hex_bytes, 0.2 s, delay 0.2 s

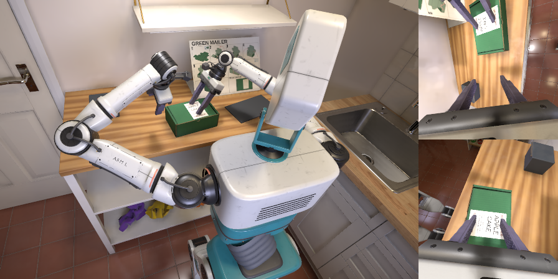R -1 670 874, -45 86 -22, -45 -1 89, 70. L -157 553 729, -23 86 46, 40 51 -76, 70. Base. Camera 767, 7 71 70, 100 -9 0

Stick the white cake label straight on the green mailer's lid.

80080080080080080073E80080080080080080073D800800800
